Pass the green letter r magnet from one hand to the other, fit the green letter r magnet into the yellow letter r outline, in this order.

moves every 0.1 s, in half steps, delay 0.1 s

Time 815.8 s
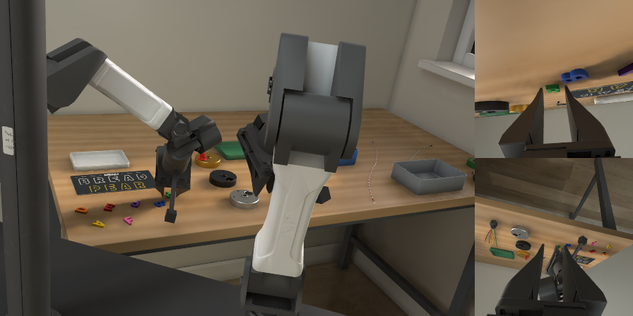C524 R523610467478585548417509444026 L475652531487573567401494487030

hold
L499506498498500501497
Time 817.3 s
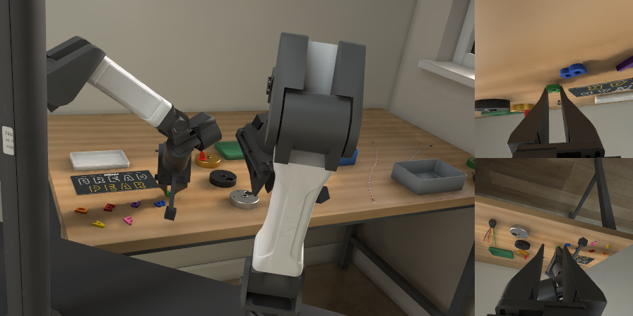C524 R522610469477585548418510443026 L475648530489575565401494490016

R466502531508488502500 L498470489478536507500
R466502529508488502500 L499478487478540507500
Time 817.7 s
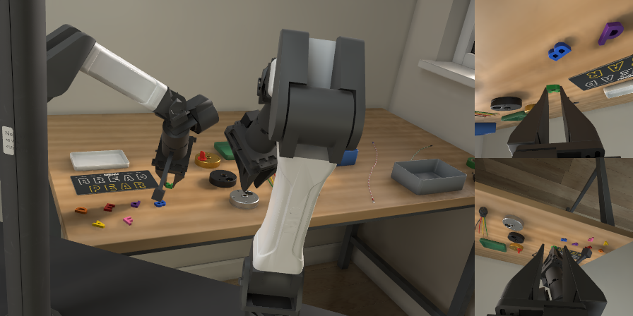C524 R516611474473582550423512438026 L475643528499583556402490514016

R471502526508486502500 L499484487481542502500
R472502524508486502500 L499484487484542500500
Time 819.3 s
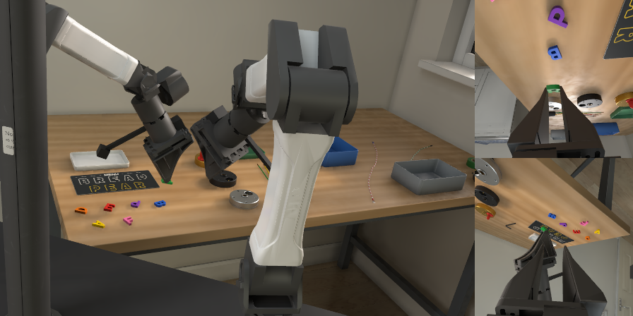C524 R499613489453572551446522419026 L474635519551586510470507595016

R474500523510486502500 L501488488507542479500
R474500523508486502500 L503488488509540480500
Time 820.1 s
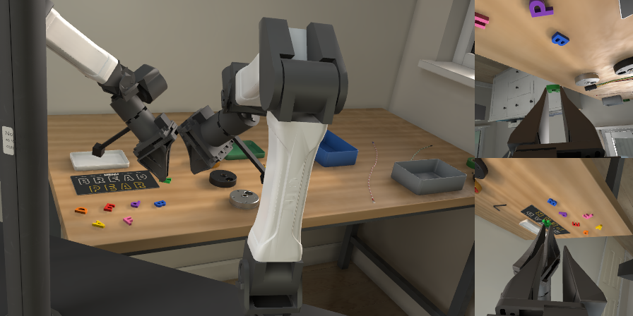C524 R490614497444566549459529413026 L474631514571569489520496598016

R471512528 L502482484517534471500
R473516526 L500480484515532471500
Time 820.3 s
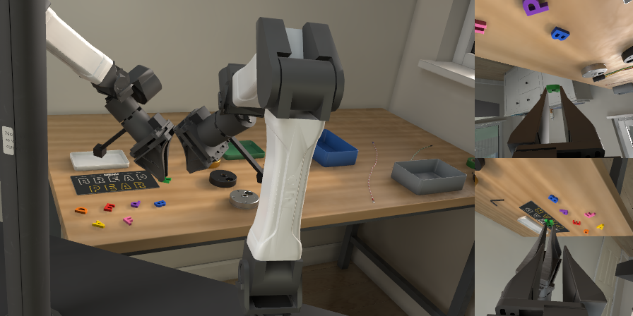C524 R487615499441565548462530413026 L474630512575564484530489595016

R478514522502498500500 L501482486514524477500
R486510515 L502484490510516484500
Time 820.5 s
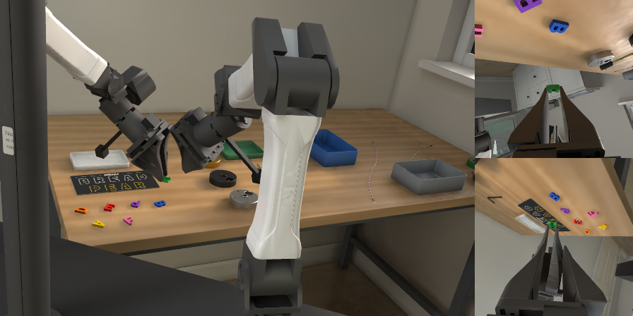C524 R485617501441565548463531412026 L474629511579558479538482591016

R491506510 L501490494507510489500
L502492499
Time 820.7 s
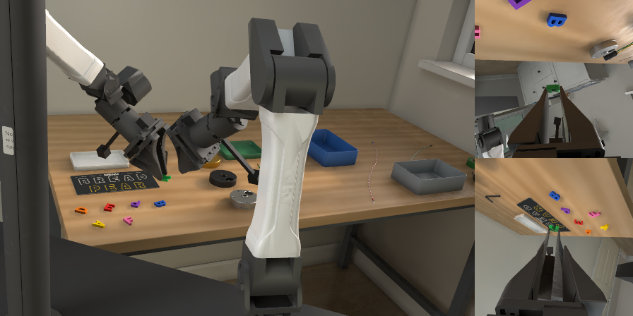C524 R484618502440565548463531412026 L474628510580556478540478589016

hold
hold
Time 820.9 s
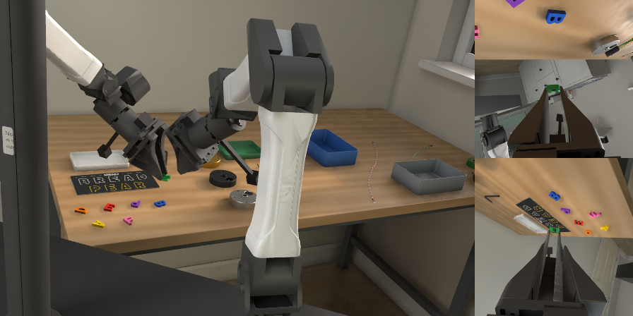C524 R484618502440565548463531412026 L474628510580555477541477588016

R491514512503496515500
R480528522505490530500
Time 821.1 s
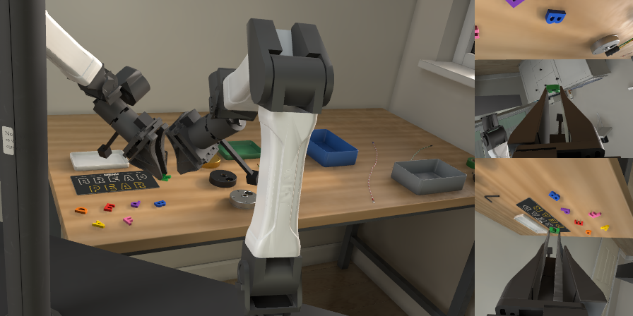C524 R483618502440565548463531412026 L474628510580555477541477588016

R471536526505484540500
R473534526507484541500
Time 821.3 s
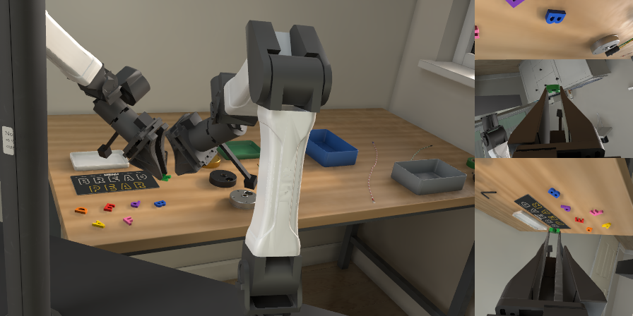C524 R481621505432557546463528411026 L474628510580555477541477588016

R476528521505488532500
R483520512503492521500
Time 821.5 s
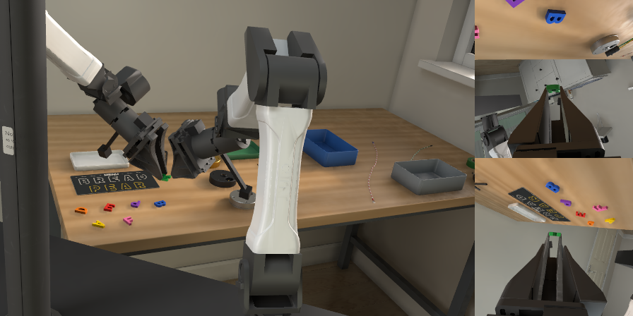C524 R479624507423547544464525410026 L474628510580555477541477588016

R490510506501496513500
hold
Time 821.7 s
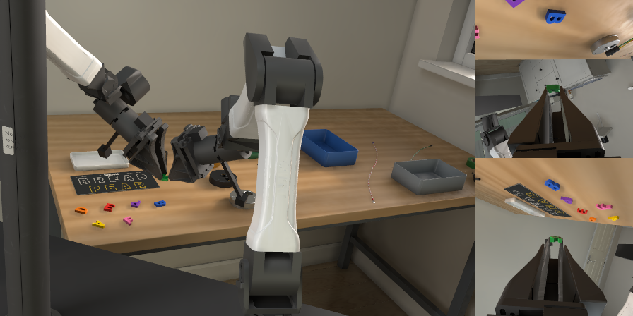C524 R478626509420542543465524410026 L474628510580555477541477588016

R498502500
hold
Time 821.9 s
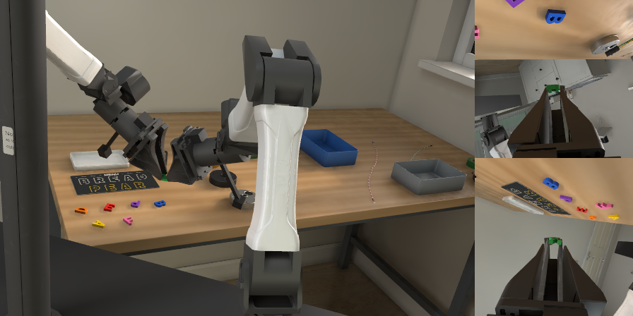C524 R477626509419541542465524410026 L474628510580555477541477588016

hold
R494502501500498500500
R487504503
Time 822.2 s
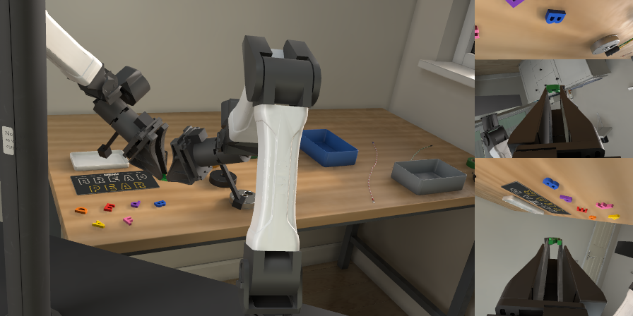C524 R477626508419541542465524409026 L474628510580555477541477588016

R488506505
R488506505500500498500
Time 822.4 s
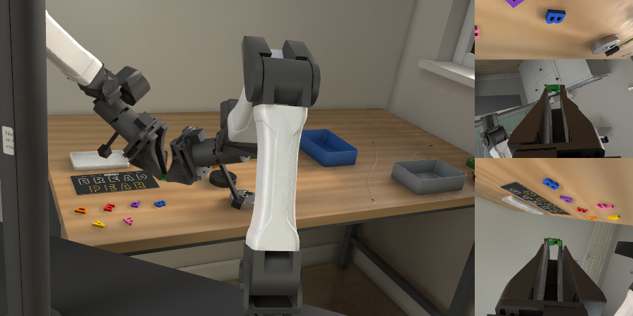C524 R476627509419541541466523409026 L474628510580555477541477588016

R492504506
hold
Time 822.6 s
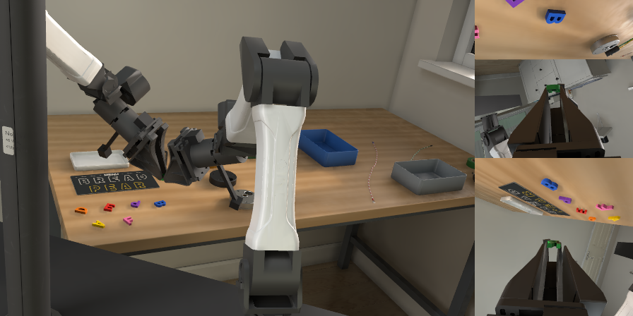C524 R475627509419541541466524409026 L474628510580555477541477588016

R497502503
hold
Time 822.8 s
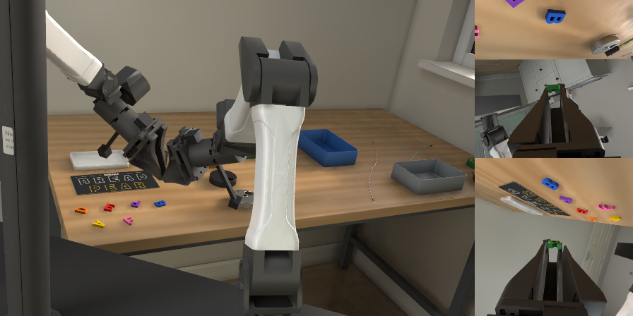C524 R475627509419541541466524409026 L474628510580555477541477588016

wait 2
R501498502
R504498501502504499500
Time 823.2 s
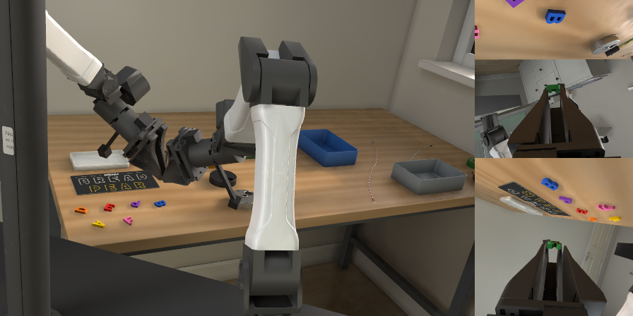C524 R475627509419541541466524409026 L474628510580555477541477588016

R504498501
hold
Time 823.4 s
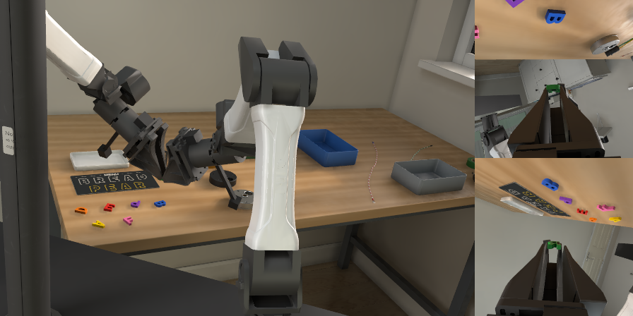C524 R475628509420542542465525410026 L474628510580555477541477588016

hold
R502496500502502499500
hold
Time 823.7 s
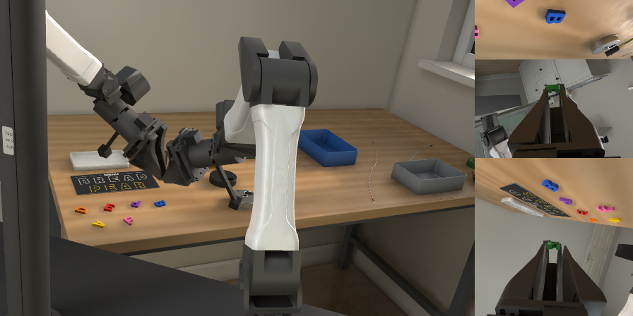C524 R475627509420542542465525410026 L474628510580555477541477588016

R502496500
R501496502504500499500
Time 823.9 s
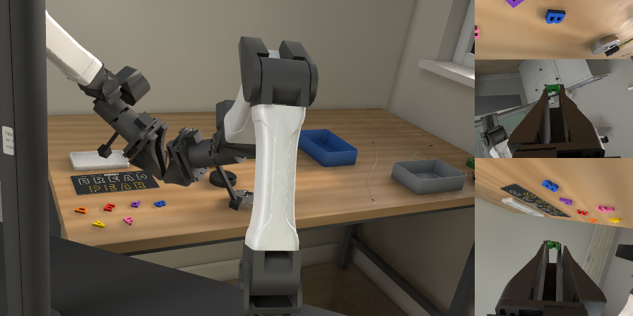C524 R475627509420542543465525410026 L474628510580555477541477588016

R501494502
hold
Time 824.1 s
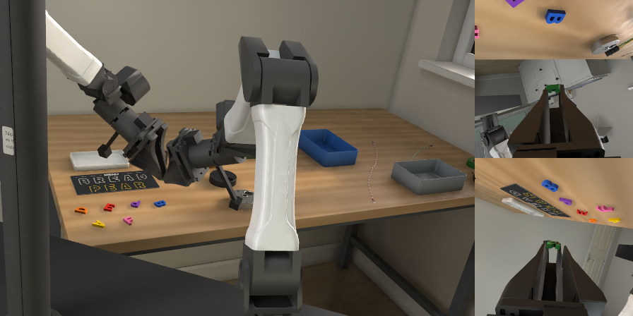C524 R475627509420542543465525410026 L474628510580555477541477588016

R501496502
hold
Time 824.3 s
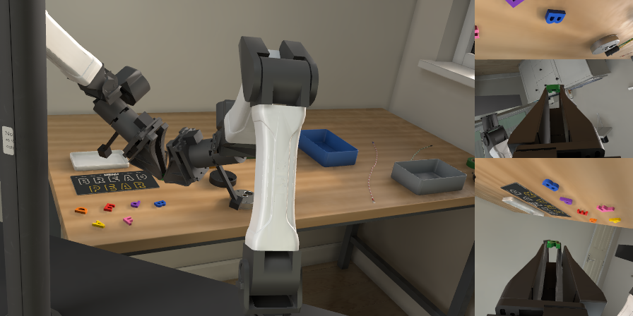C524 R475627509420542543465526410026 L474628510580555477541477588016

R500498502502500499497
hold
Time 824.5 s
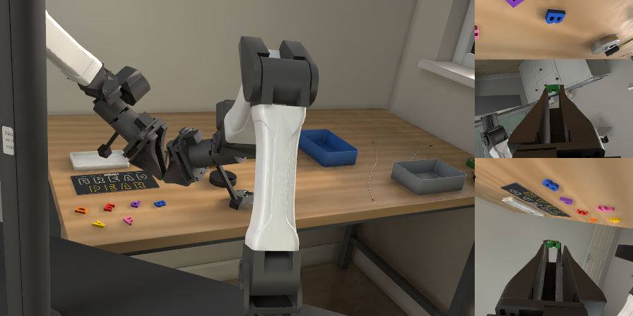C524 R475627509420542543465526410025 L474628510580555477541477588016

R501496502502500500497
hold
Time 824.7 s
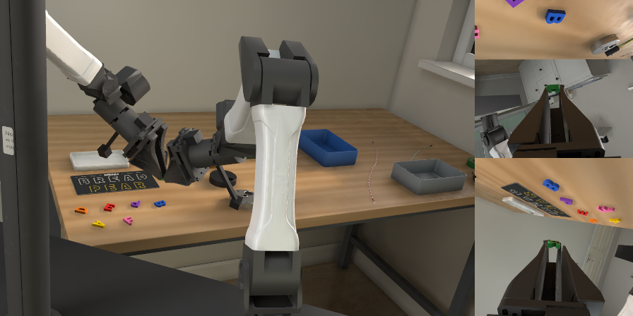C524 R475627509420542543465526410022 L474628510580555477541477588016

R500496502500500500497
hold
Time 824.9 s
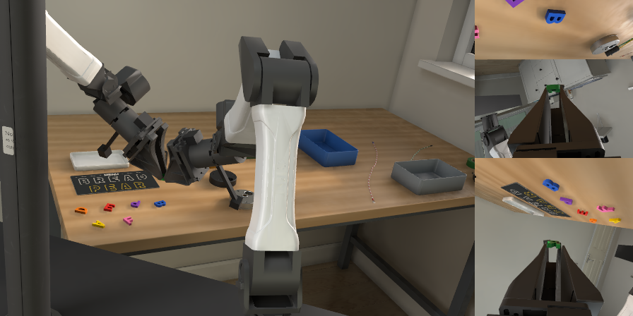C524 R476627509420542543465526410019 L474628510580555477541477588016

R500498500500500500497
hold
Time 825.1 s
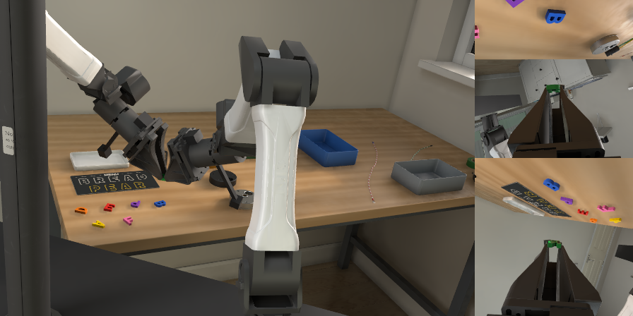C524 R475627509420542543465526410017 L474628510580555477541477588016

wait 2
R500498500 L502496500500500498513
hold
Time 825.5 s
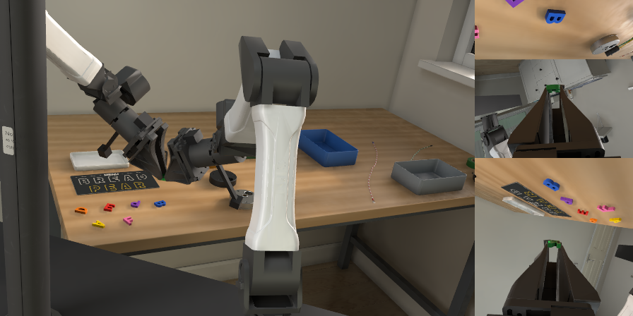C524 R475627509420542543465526410017 L474628510580555477541477588018

hold
hold
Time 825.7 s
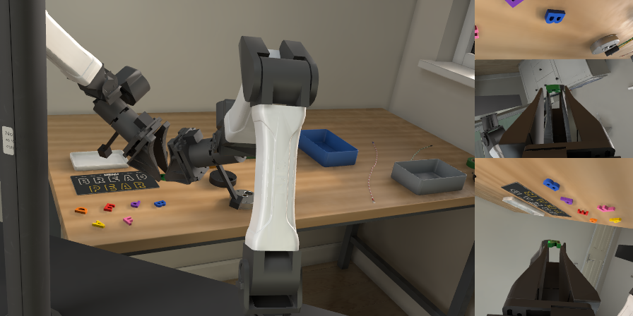C524 R475627509420542543465526410017 L474628510580555477541477588029

R502494500498504500500 L491496504
R506484501494508499500 L469498509500500502500
R504482509486516497500 L442496517499500504500
